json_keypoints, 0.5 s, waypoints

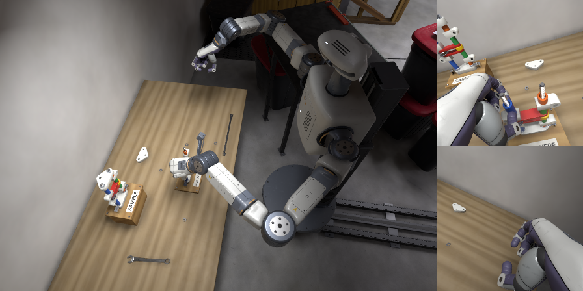R 533 -289 279, 10 30 -95, 98 -20 4, 15, tips 18 25 107, 17 68 108, 7 43 74, -10 40 66, -21 39 59. L 642 128 149, 2 -36 -93, -100 4 -4, 4, tips 18 -33 107, 19 -59 108, 6 -45 63, -10 -43 55, -22 -42 51. Base. Camera 477 712 1157, 1 -56 -83, -100 4 -4
{"right": {"points": [521.0, -326.0, 392.8, 515.5, -285.9, 278.4, 550.1, -293.0, 279.7], "thumb": [17.6, 25.4, 106.9], "index": [17.1, 68.2, 107.8], "middle": [6.6, 43.2, 73.8], "ring": [-9.9, 40.2, 65.7], "little": [-21.0, 39.5, 59.3]}, "left": {"points": [639.2, 171.2, 260.7, 629.5, 128.0, 148.5, 654.0, 127.0, 149.5], "thumb": [18.2, -32.5, 106.8], "index": [19.2, -58.6, 108.4], "middle": [6.4, -45.3, 62.6], "ring": [-10.4, -43.4, 55.4], "little": [-21.9, -42.0, 50.7]}, "base": [0.0, 0.0, 0.000]}

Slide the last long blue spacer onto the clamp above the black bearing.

{"right": {"points": [521.1, -325.8, 392.6, 515.5, -285.6, 278.3, 550.3, -292.8, 279.6], "thumb": [17.6, 24.7, 106.9], "index": [17.5, 68.5, 107.9], "middle": [6.6, 43.1, 73.8], "ring": [-9.9, 40.2, 65.9], "little": [-20.7, 39.5, 59.3]}, "left": {"points": [639.3, 171.2, 260.7, 623.6, 128.2, 148.3, 660.0, 126.8, 149.7], "thumb": [17.2, -23.1, 107.1], "index": [18.0, -69.4, 107.7], "middle": [6.4, -44.3, 67.6], "ring": [-10.4, -41.4, 59.4], "little": [-21.9, -40.0, 54.7]}, "base": [0.0, 0.1, 0.000]}
